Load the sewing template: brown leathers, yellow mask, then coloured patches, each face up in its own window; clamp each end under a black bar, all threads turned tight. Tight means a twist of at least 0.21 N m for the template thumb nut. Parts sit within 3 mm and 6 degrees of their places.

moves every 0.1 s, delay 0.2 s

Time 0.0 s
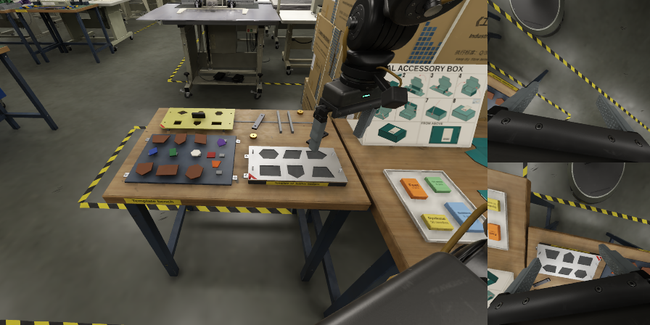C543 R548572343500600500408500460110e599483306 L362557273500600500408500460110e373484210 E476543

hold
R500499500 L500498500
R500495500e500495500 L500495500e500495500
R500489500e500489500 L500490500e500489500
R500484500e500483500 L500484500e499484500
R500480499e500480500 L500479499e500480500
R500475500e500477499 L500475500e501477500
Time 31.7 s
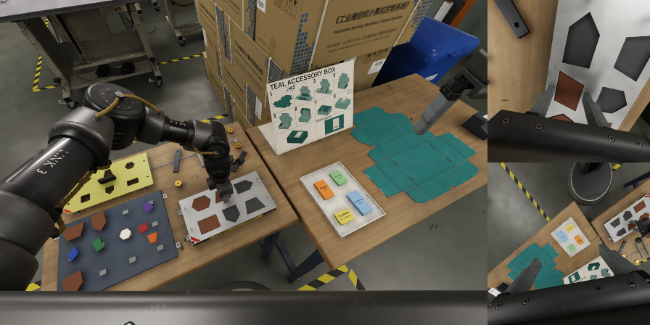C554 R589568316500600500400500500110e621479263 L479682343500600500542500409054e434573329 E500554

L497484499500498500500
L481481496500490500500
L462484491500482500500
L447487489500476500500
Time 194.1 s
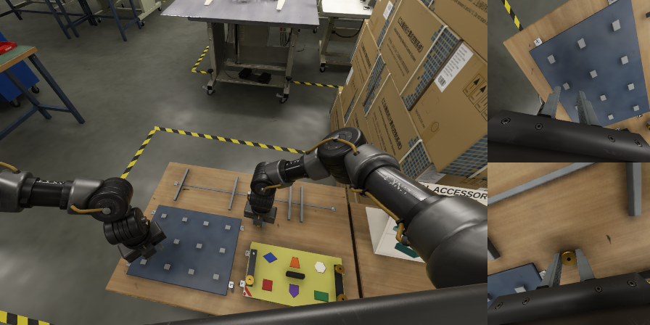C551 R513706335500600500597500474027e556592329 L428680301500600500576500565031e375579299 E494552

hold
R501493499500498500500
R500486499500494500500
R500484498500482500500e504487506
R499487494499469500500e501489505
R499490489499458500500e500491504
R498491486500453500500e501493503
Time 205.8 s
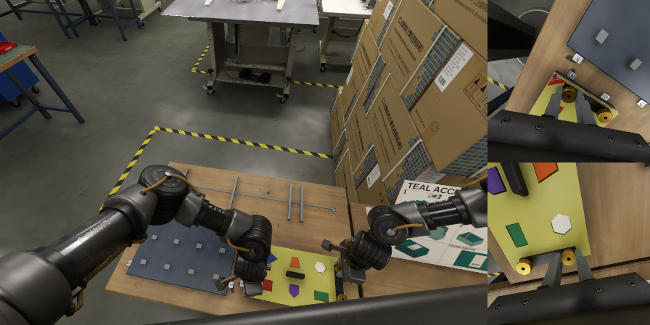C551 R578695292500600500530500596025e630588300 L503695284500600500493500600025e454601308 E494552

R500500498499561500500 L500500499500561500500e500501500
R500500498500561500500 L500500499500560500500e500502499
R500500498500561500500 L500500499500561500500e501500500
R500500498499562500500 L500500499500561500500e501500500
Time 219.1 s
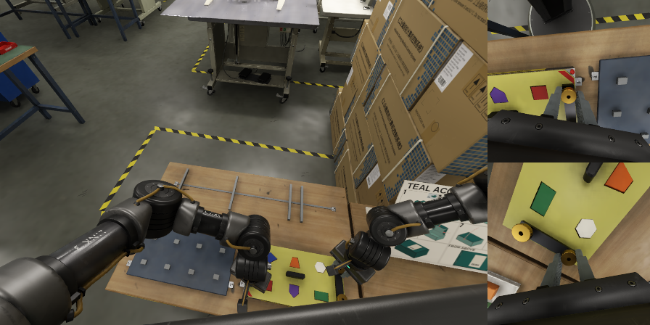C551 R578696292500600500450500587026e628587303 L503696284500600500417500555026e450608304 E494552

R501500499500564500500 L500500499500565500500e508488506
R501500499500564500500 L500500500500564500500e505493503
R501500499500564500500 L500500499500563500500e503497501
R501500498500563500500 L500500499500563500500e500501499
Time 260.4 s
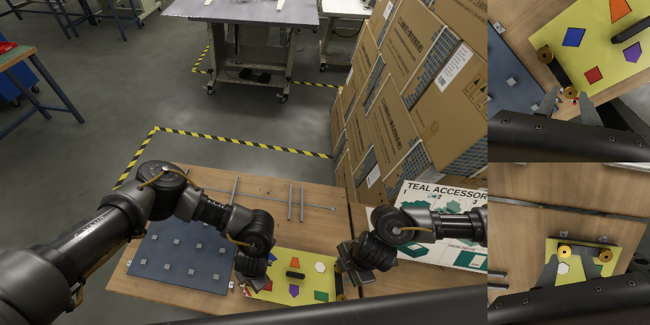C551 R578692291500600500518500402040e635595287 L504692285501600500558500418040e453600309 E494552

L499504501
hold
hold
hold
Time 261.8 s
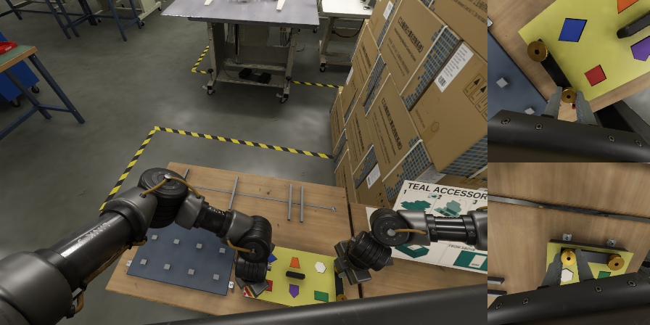C551 R578696292500600500518500402025e634597286 L504696284500600500558500418026e453602308 E494552

R500500500500517500500 L501500500500517500500e502498501
R500500500500518500500 L501499500500518500500e499502499
R500500500500519500500 L501499500500518500500
R500500500500518500500 L501499500500518500500
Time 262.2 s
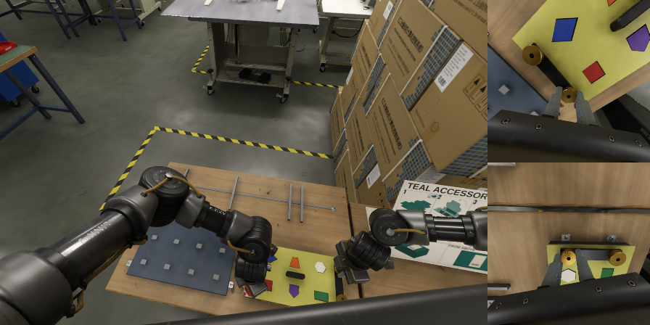C551 R578696292500600500504500400025e634597286 L504696284500600500545500411025e454601308 E494552

R500500500500514500500e500498502 L500499500500514500500
R500500500500500500500e500500500 L500500500500500500500
hold
hold
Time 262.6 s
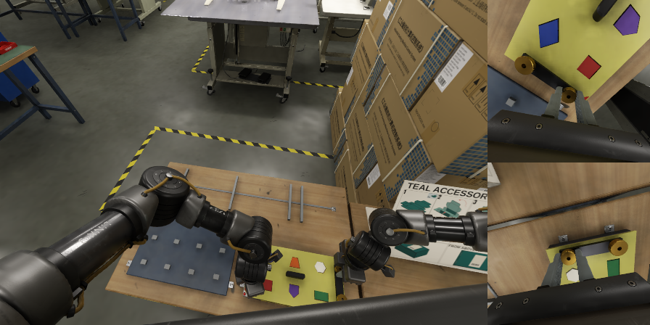C551 R578696292500600500481500402025e634597286 L504696284500600500524500403025e454601308 E494552

hold
hold
R500500500500500500500
R500500500500506500500
R500500500500513500500
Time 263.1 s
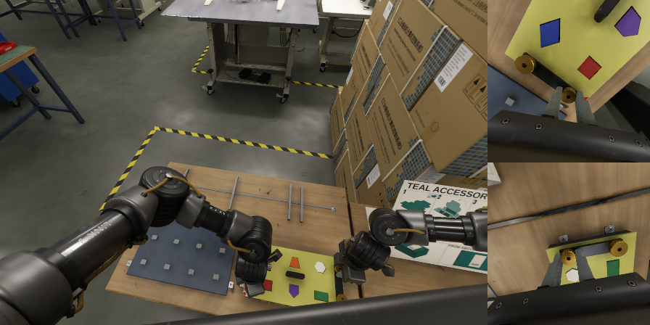C551 R578696292500600500485500401025e634598286 L504696284500600500527500404025e454602308 E494552

R500500500500517500500
R500500500500518500500
R500500500500495500500 L500500500500500500500
hold
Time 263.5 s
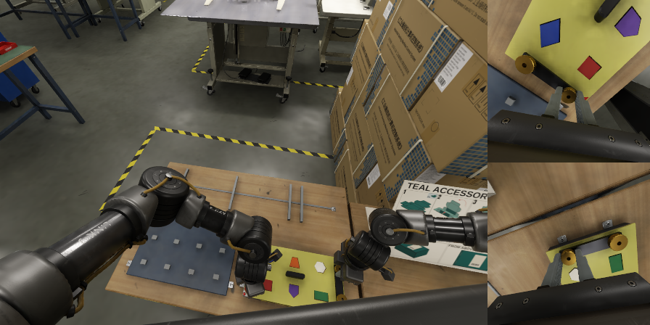C551 R578696292500600500469500405025e634598285 L504696284500600500528500404025e454602308 E494552

hold
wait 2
R500500500500499500515 L500500500500500500515
hold
hold
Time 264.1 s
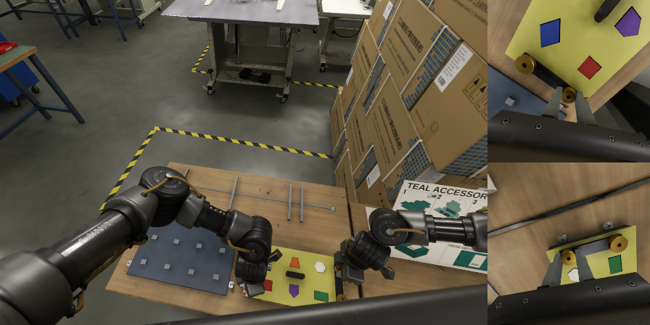C551 R578696292500600500475500403025e634598285 L504696284500600500528500404025e454602308 E494552

hold
hold
hold
R499497500 L499497500
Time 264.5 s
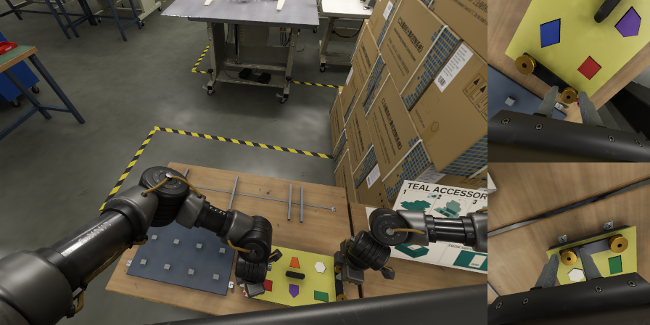C551 R578696292500600500476500403040e634598285 L504696284500600500528500404040e454602308 E494552

R499491500 L500491500
R499485495500496500500 L501485505500495500500
R497482483500488500500 L503482516500485500500
R494485468500480500500 L504485530500475500500
R492491455500475500500 L507490544500469500500
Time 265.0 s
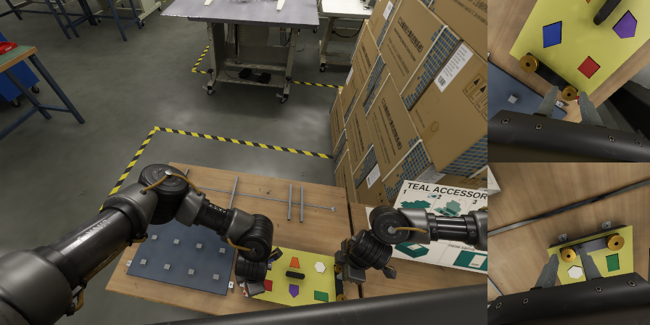C551 R578693291500600500478500403040e635597286 L504693284500600500530500405040e454600309 E494552

R491500453500475500500 L507499545499469500500
R494510465500480500500 L506510534500474500500
R496517480500486500500 L503517520500482500500
R499518492500493500500 L502518508
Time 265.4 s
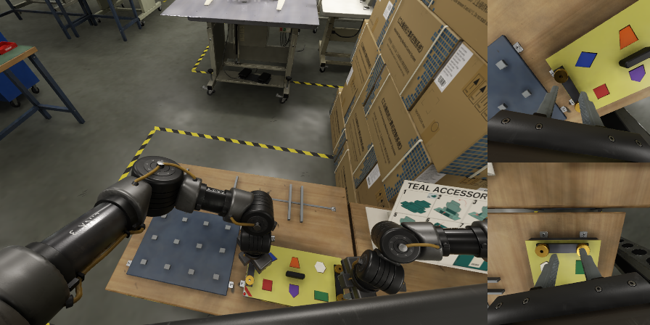C551 R575689276500600500509500400040e636599282 L506689299500600500564500423040e452596312 E494552

R499514497 L501514502
R499507500
L500502499
hold
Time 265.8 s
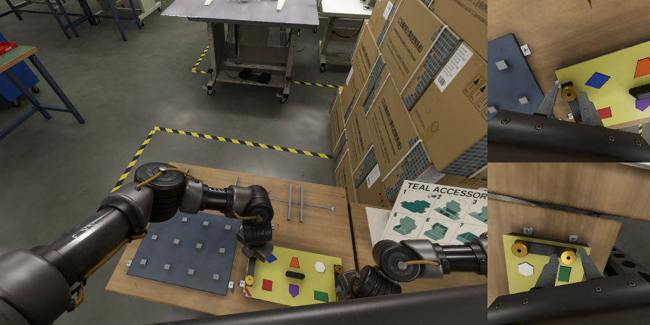C551 R574696271500600500521500402040e635602277 L507696305500600499575500434040e453600309 E494552

R500500500
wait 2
L500500501
R501500500500500500474 L500501501500500500474
hold
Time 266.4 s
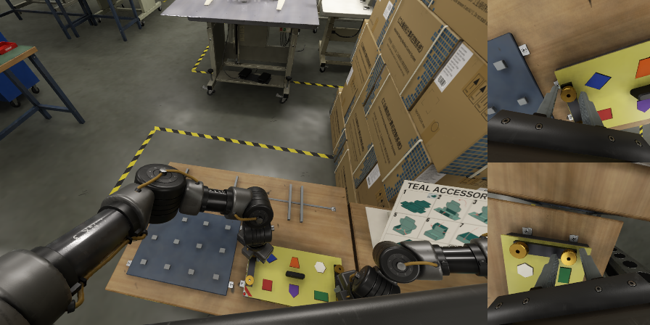C551 R574697271500600500521500402040e635603277 L507696305500600500575500434040e453600309 E494552

L500500500
hold
hold
hold
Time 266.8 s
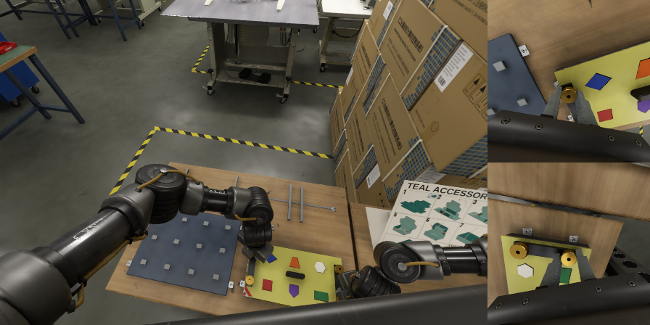C551 R574697271500600500521500402026e636602277 L507697305500600500575500434027e453600309 E494552

hold
R500500500500505500500 L500500500501505500500
R500500500500512500500 L500500500501512500500
R500500500500517500500 L500500500500517500500
R500500500500518500500e499500502 L500500500500518500500
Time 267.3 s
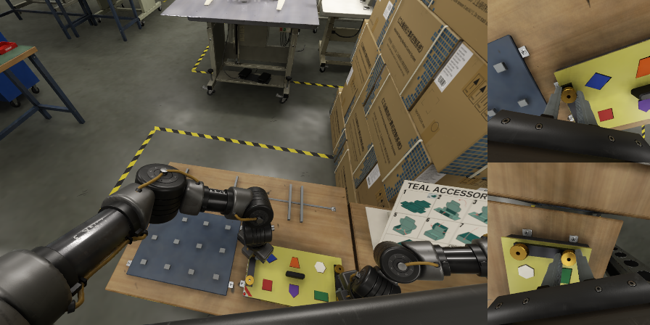C551 R574697271500600500517500401025e636602277 L507697305500600500572500431026e453600309 E494552

R500500500500497500500 L500500500500497500500
hold
hold
hold
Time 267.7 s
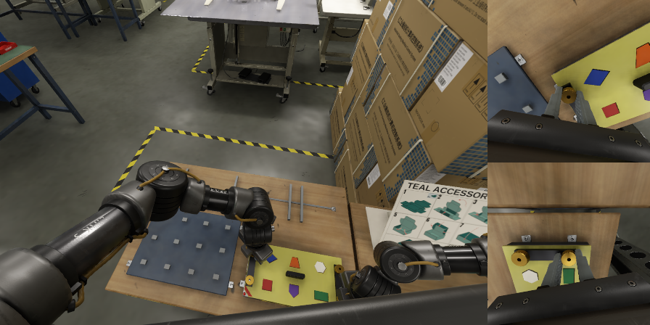C551 R574696271500600500509500400025e636602277 L507696305500600500566500424025e454599310 E494552

hold
L500500500500507500500
L500500500500514500500
L499500500500518500500
L499500500500518500500
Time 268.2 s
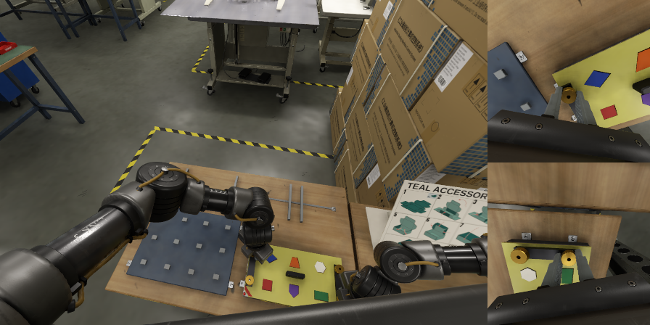C551 R575697271500600500511500401025e636602277 L507696305500600500565500424025e454599310 E494552

L499500500500515500500
R500500500500500500500 L500500500500498500500
hold
hold
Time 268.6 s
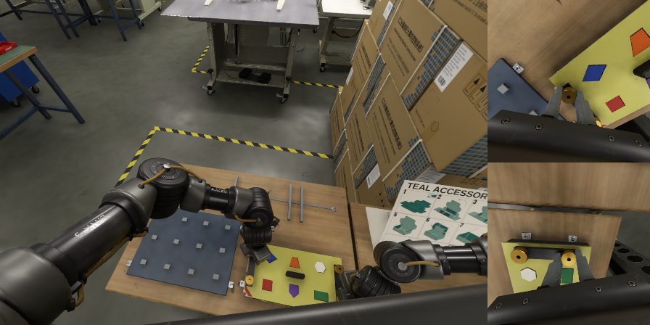C551 R574697271500600500511500401025e636602277 L507696305500600500546500411025e454597311 E494552

hold
hold
R500500500500500500515 L500500500500499500515
hold
hold
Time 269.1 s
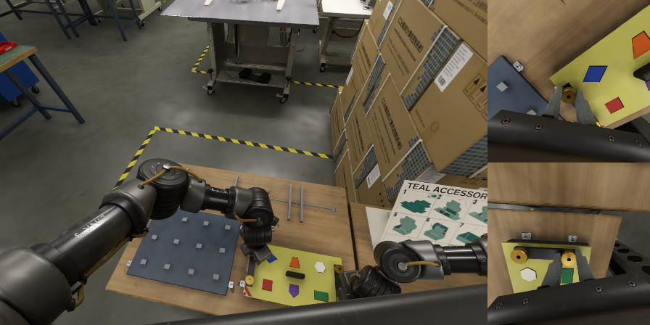C551 R575696271500600500511500401025e636602277 L507696305500600500551500414025e454598310 E494552

hold
R500499500 L500499500
R500494500 L500493500
R499487499500500500508 L500486500500500500505
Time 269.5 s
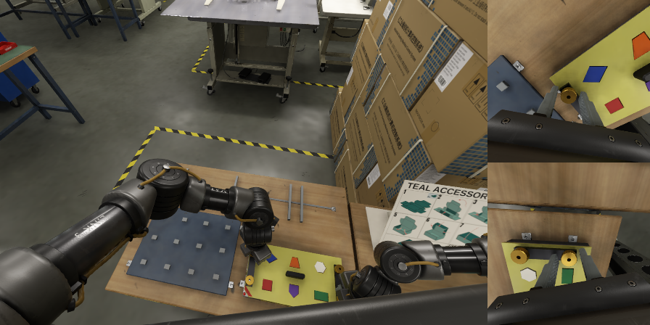C551 R575697271500600500511500401040e636602277 L507697305500600500552500414040e454598310 E494552

R498476497 L499474498
R498467493500500500531 L498463496500500500517
R498464488 L498452492e498469515
R497467483500500499520e480499536 L498447488500500500517e504455518
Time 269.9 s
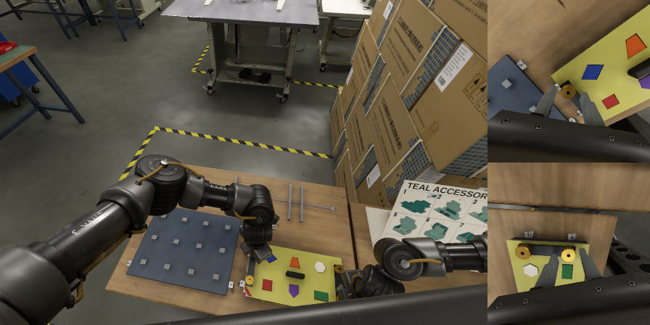C551 R574692270500600500511500401045e636601279 L507691305500600500552500415045e453595312 E494552

R497476484e472501542 L498450486e508452516
R499483489e472501538 L497456487499500501505e509453512
R500492495e482501522 L497468490499500501500e507466508
Re491501511 L499478493e504478504
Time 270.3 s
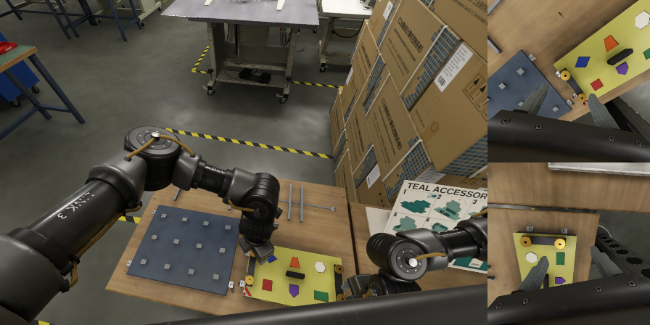C551 R573679265499600501511501401079e630600290 L507671301501600501552500415075e454579319 E494552

L500489496
hold
hold
hold
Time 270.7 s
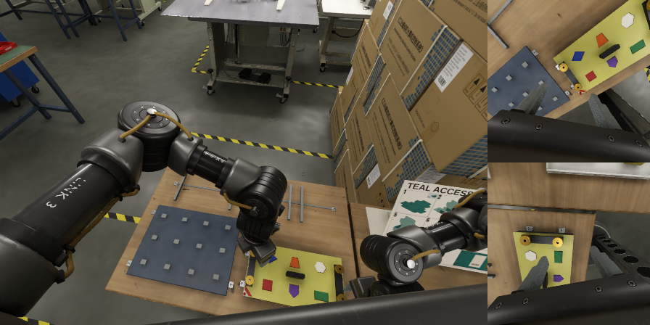C551 R573676264500600500511500401079e625600296 L506661298500600500552500415080e455569321 E494552

hold
hold
L500500499
hold
